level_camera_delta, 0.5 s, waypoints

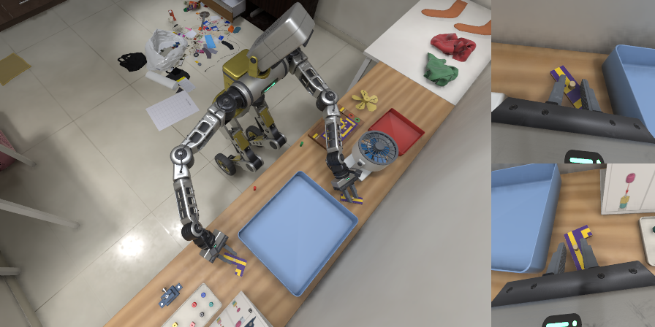R -47 1028 53, 65 64 -40, -52 0 -86, 28. L 506 1065 312, 47 55 -69, -82 0 -57, 29. Base. Camera 1090, 1 91 41, 100 -1 0

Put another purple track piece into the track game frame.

L501498500500500500471 B500500500
